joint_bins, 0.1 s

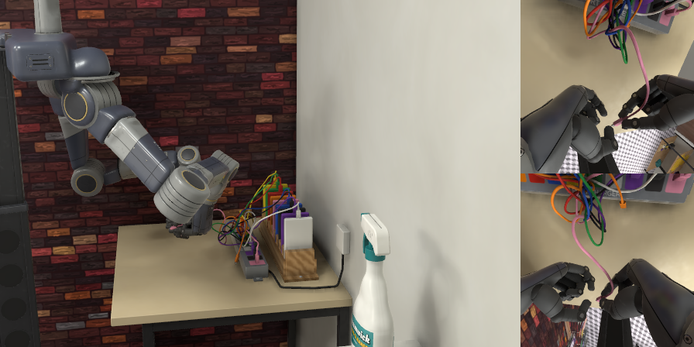R joints 51 53 -101 95 82 -79 94, 322 -47 116, -59 71 -39, 28 -27 -92, 0, tips 13 39 124, 16 55 126, 7 45 63, -10 43 56, -22 41 51. L joints 22 17 -43 83 55 -103 61, 310 -17 104, -74 -64 -20, -32 8 94, 8, tips 17 -31 106, 17 -65 108, 6 -43 74, -10 -41 65, -22 -39 59. Torso joints 673. Base. Camera -204 -1754 739, 40 88 -26, 91 -41 -1

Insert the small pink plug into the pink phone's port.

124 134 130 129 130 128 122 0 128 128 128 128 128 128 128 128 128 128 128 128 128 128 128 128 128 128 128 128 127 128 26 128 128 128 128 128 128 128 128 128 128 128 128 128 128 128 128 128 128 128
